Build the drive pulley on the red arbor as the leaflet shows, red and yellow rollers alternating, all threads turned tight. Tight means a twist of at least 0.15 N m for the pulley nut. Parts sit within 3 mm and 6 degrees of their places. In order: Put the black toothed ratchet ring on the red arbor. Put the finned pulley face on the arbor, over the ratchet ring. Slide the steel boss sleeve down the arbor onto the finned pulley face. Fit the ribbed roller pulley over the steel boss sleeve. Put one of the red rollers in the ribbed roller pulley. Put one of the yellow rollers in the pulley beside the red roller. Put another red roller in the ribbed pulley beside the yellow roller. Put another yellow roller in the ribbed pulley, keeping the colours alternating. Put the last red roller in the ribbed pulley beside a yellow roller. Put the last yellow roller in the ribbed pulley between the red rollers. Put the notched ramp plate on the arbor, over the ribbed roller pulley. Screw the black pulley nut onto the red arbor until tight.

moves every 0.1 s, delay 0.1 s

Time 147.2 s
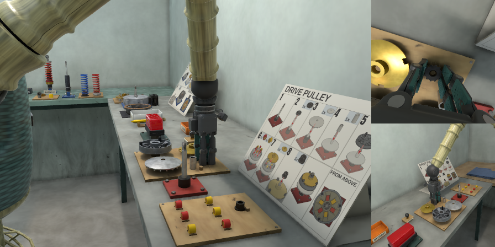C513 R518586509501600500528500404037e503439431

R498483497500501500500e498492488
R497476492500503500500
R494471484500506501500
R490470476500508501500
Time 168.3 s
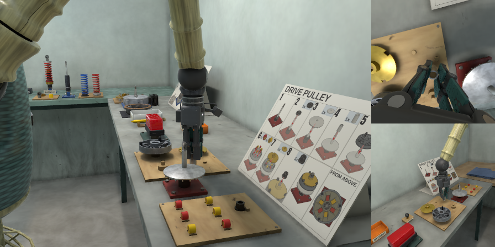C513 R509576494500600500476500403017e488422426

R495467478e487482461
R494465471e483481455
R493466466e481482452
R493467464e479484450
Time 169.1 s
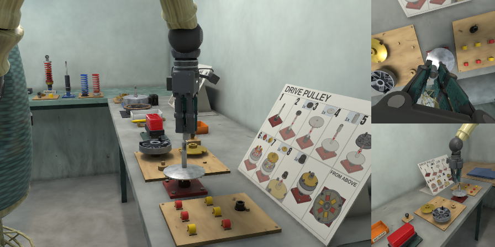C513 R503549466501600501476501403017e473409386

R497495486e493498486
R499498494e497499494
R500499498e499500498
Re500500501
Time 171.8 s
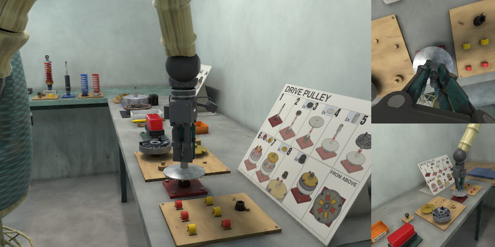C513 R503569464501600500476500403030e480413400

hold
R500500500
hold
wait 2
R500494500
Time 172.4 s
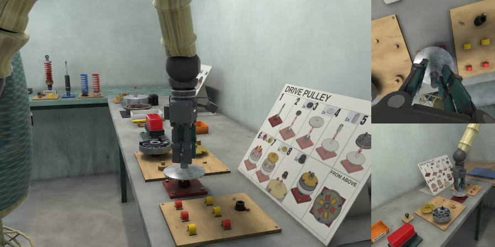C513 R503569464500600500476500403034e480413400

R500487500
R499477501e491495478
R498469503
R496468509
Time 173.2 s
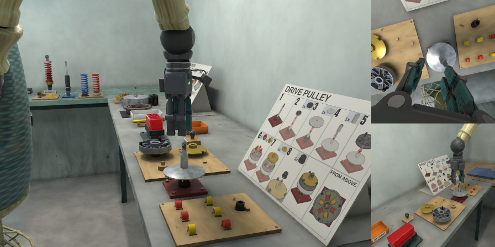C513 R498553476501600500476500403048e473407398

R483512545
R481515545e505505548
R481516545e505508547
R483517545501499501500
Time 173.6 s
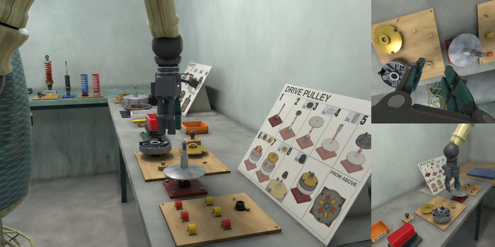C513 R490559495501600499476500403048e474409419

R483517545
R482516545
R482516544e496512545
R484515540e498512539
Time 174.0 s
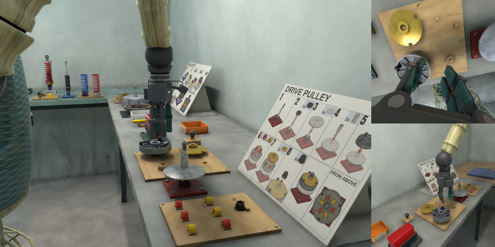C513 R482566514500600499477499403048e472414441

R487512534e498511532
R491509524e498508522
R494506515e499505513
Re499502505
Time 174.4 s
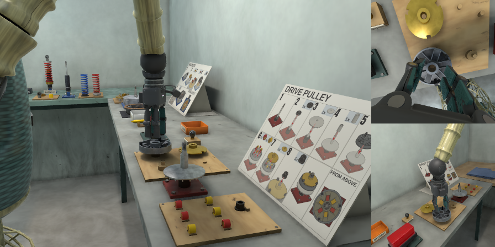C513 R477570526500600500477500403048e471418452

R500500501
hold
hold
hold
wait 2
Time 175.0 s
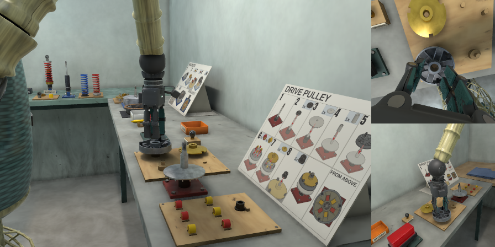C513 R477570526500600500477500403048e471418452

R500502500
R500505499
R501509499
R501512499
R500513498e503505508
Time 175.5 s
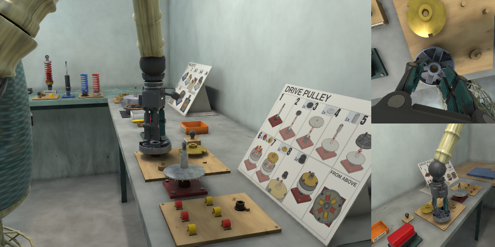C513 R477573525500600500476500403048e471419454

R499512498e502505508
R500509499e501504506
R500505500e500503503
R500502500e500501501
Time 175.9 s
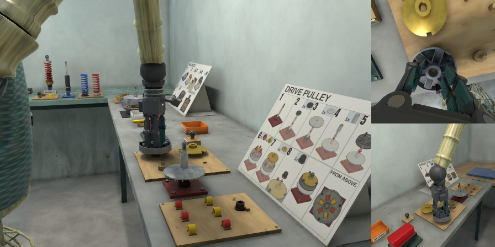C513 R477577525500600500476500403048e472421457

R500500500500500499476e500500501
Re500499500
hold
hold
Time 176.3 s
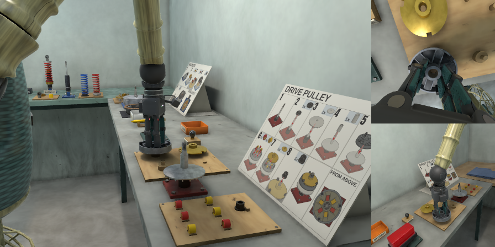C513 R477577525501600500477500403032e472421457

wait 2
R500496500
R500491499
R501483497
R503476492
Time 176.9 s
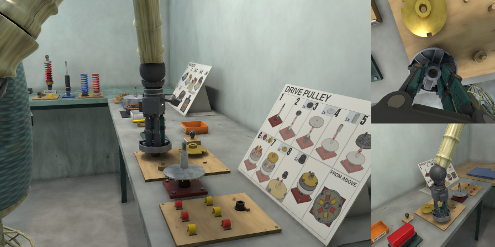C513 R477575525501600500477500403032e471419454

R507472482
R511472472
R515475463e506487452
R518478456
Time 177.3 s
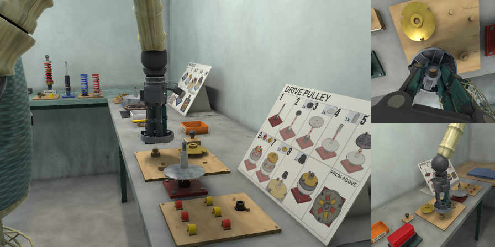C513 R481564515501600500477501403032e472412437

R519480453
R518479453e502491446
R518479453e501493444
R520481452
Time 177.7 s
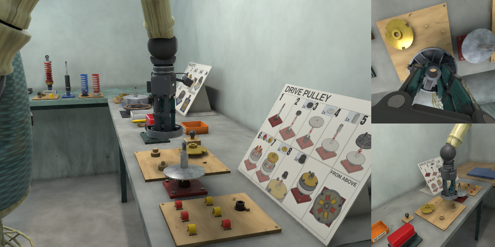C513 R489555495501600501477501403032e473408413

R520483451
R519485452e496500446
R517490456499500500500
R516494461
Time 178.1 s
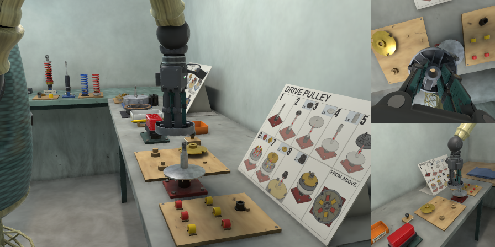C513 R498548475501600501477501403032e472408389

R511496473
R507497484499500500500
R503499493
hold
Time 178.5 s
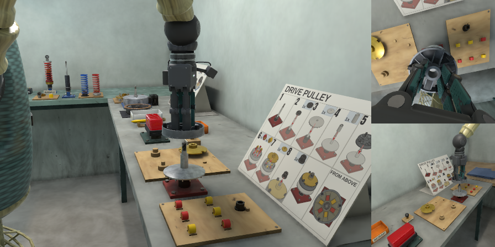C513 R503547464500600501477501403032e471408381

hold
hold
hold
hold
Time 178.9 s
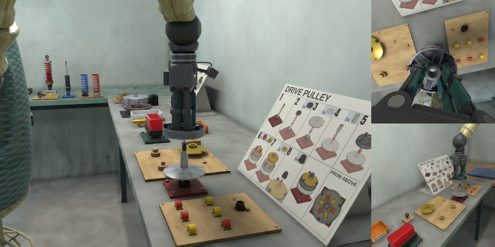C513 R503547464500600500477500403032e471408382

hold
R500501500
R500504500e504503500
R500509500
R500514500
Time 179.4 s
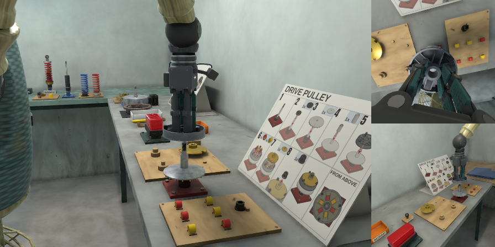C513 R503549464500600500477500403032e472409383

R500517500
R499519500
R499519500e510505514
R500518500e510505513
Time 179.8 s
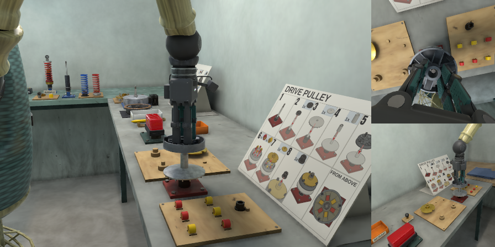C513 R503558464500600500477500403032e476410389

R500518500e509505513
R499517500e508505513
R499513500e507504512
R500510500e505502510
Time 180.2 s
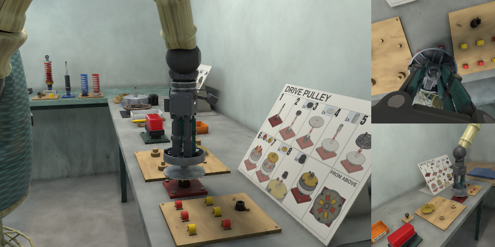C513 R503566464500600500477500403032e480412395

R500506500e503502506
R500503500
hold
hold
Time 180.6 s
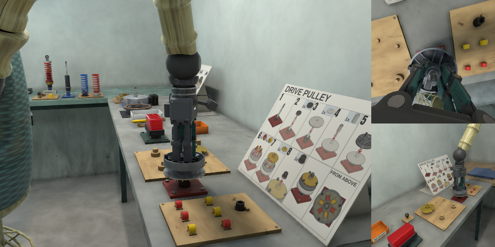C513 R503568464500600500477500403032e481413397

R500500500500500500513
hold
hold
hold
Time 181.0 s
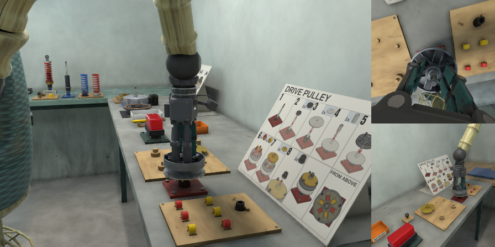C513 R503568464500600500477500403045e481413397

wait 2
R500494500
R500488500
R499479499500501500500
R499472497500503499500e483491477
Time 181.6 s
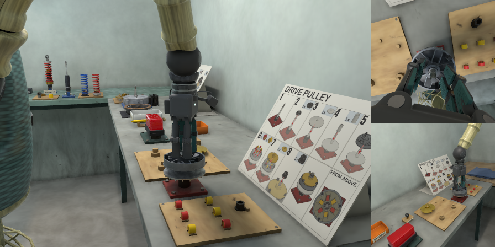C513 R503563464500600500476500403045e478411393

R499472490500510499500
R498477481500518499484
R497490472499526498500
R497502465498532498500e471482510
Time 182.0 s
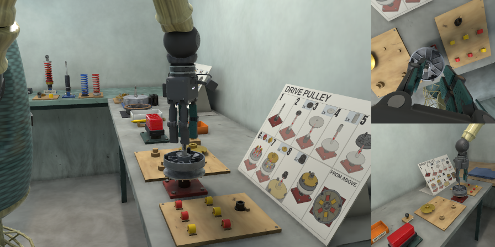C513 R502554456502600500452501412030e466405386

R497513463498534498500e478486521
R497521463498534498500e485489532
R497529466497532498500e497495542
R497534471497527498500
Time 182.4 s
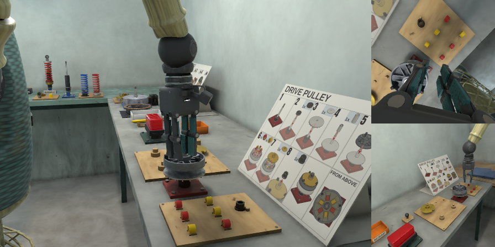C513 R501562440504600496416501446029e460400398

R498535476498521499500
R499532482498516499500
R499523488499511499500
R499514493499507500500
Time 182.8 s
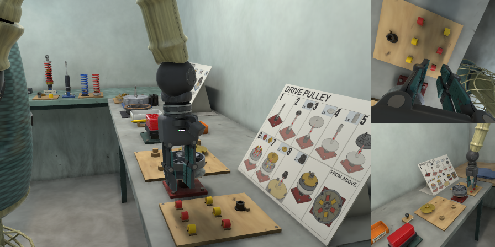C513 R501576432503600493405501470029e467405415

R499506496
hold
hold
hold
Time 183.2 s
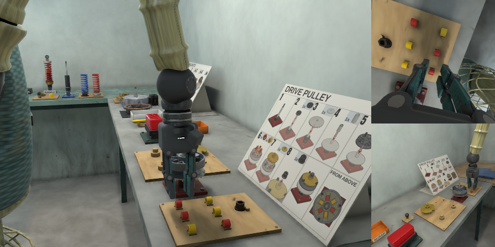C513 R501578431502600492404500473029e468406416

hold
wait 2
R500502500
R500505500
R500508500
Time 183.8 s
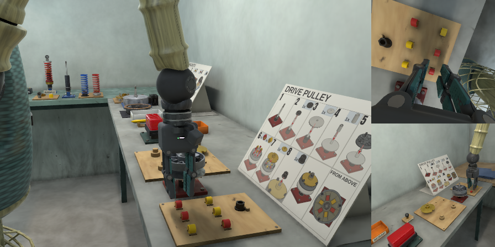C513 R501578431503600492404500473029e469406418

R500510499500499500500
R500511499
R500510500
R501507501
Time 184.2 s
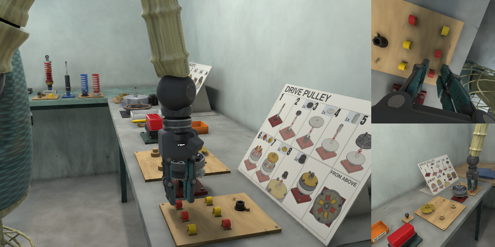C513 R501583430502600492404500472029e473409422

R500504500
R500502500
hold
hold
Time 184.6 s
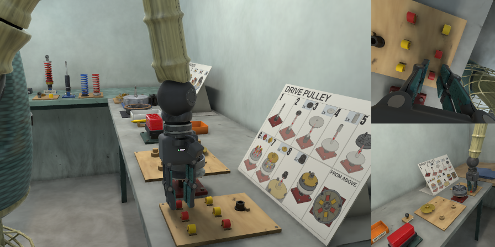C513 R501584430503600492404500472029e474410423

R500499500500500500479
hold
hold
hold
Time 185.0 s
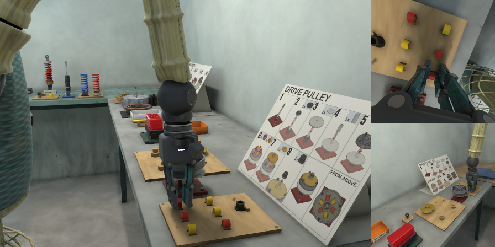C513 R501584430503600492404500472013e474410423

hold
hold
R500496500
R500491500
R500483502500500499500e486489484
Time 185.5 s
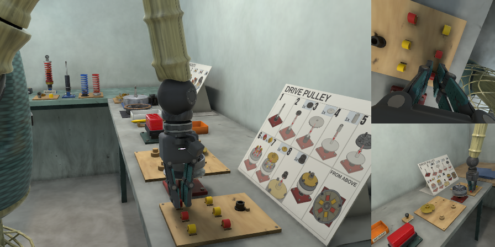C513 R501581430503600492404500472013e472409421

R500476505e479485479
R502468510501500498500e472482478
R504463516501500497500e467480480
R505462522501499496500e466482487
